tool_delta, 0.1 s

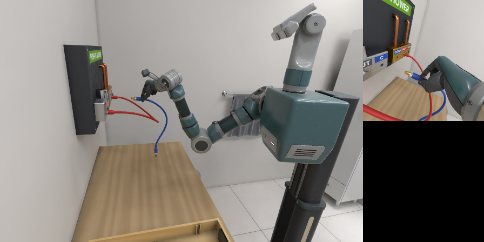R -175 231 922, -50 84 22, -29 -40 87, 0, tips 15 38 124, 16 57 126, 7 45 63, -10 43 56, -22 42 50. Base. Camera 635, 2 34 94, 100 -6 0

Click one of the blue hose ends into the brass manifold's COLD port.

R508545534505494507500t509550462i516441450m500500500r500500500l501500501 B500500500
